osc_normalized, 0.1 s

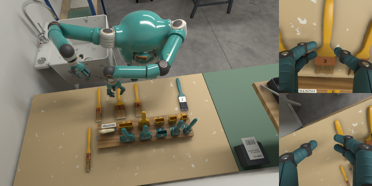R 286 -421 181, 1 0 -100, 33 94 0, 34, tips 0 -26 145, 12 25 146, -12 25 146. L 384 -224 75, 5 0 -100, -1 100 0, 35, tips 0 27 145, 12 -26 146, -12 -25 146. Base. Camera 906 -91 1010, -48 2 -88, 12 99 -5

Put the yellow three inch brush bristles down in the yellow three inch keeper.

[0.000, 0.000, 0.000, 0.000, 0.000, 0.000, 0.46, 0.000, 0.000, 0.000, 0.000, 0.000, 0.000, 0.000, 0.000, 0.000, -0.001, 0.003, -0.016, 0.000, 0.000, 0.000, 0.44, 0.000, 0.000, 0.000, 0.000, 0.000, 0.000, 0.000, 0.000, 0.000, 0.000, 0.000, 0.000]
